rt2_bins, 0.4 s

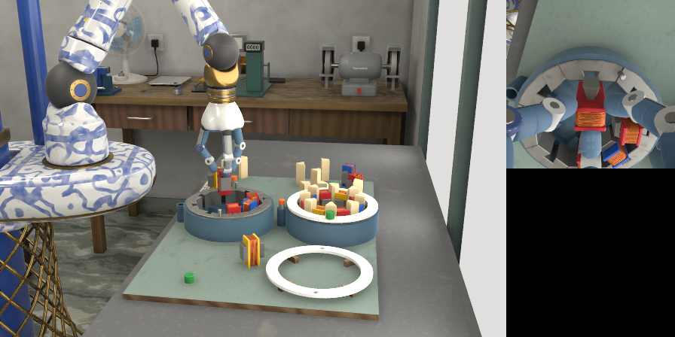R 397 -101 120, 0 2 -100, 95 -30 -1, 25, tips 0 -21 146, 18 11 147, -17 10 146. Base. Camera 421 -1359 528, 3 95 -31, 100 -4 -1

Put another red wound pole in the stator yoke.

0 127 128 120 128 128 128 236 128 128 128 128 128 128 128 128 128 128 128 128
